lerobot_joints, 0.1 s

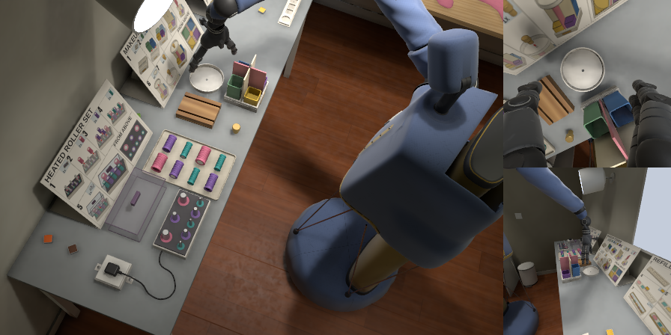R joints 119 7 -126 88 -60 25 -85, 845 40 154, 8 -4 -100, -27 -96 2, 152, tips 0 -92 177, 15 90 178, -15 91 178. Torso joints 583. Base. Camera 78 1014 1680, 21 -41 -89, -78 -62 10
{"j1.pos": 118.8, "j2.pos": 6.6, "j3.pos": -126.4, "j4.pos": 87.9, "j5.pos": -60.1, "j6.pos": 24.7, "j7.pos": -84.9, "grip.pos": 100, "thumb_x.pos": 0.0, "thumb_y.pos": -92.0, "thumb_z.pos": 176.7, "index_x.pos": 15.2, "index_y.pos": 90.4, "index_z.pos": 178.3, "middle_x.pos": -15.2, "middle_y.pos": 90.9, "middle_z.pos": 177.9, "t1.pos": 582.8, "forward.pos": 0.0, "left.pos": 0.0, "turn_left.pos": 0.0}

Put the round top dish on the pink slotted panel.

{"j1.pos": 114.1, "j2.pos": 6.2, "j3.pos": -126.2, "j4.pos": 83.0, "j5.pos": -59.9, "j6.pos": 25.8, "j7.pos": -81.5, "grip.pos": 100, "thumb_x.pos": 0.0, "thumb_y.pos": -92.3, "thumb_z.pos": 176.7, "index_x.pos": 15.2, "index_y.pos": 89.6, "index_z.pos": 178.6, "middle_x.pos": -15.2, "middle_y.pos": 90.8, "middle_z.pos": 178.0, "t1.pos": 582.8, "forward.pos": 0.0, "left.pos": 0.1, "turn_left.pos": 0.0}
